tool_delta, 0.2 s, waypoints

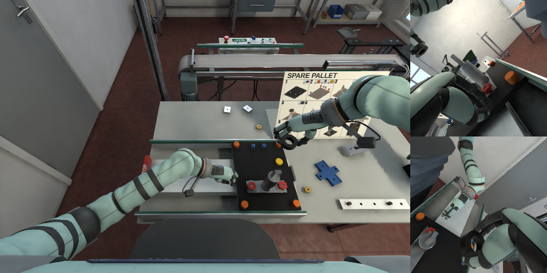R 232 421 272, 0 100 1, -98 0 20, 37, tips 12 13 104, 18 63 105, 3 64 105. L 88 612 228, 38 93 0, -93 38 0, 1, tips 11 -28 103, 21 -42 105, 5 -42 106. Base. Head 0 54. Camera 717, 0 82 57, 100 0 0

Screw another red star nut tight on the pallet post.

R534498527500500486485t500516497i499490498m500493498 L500500500500500500499t505470484i494516492m498516489 B500500500
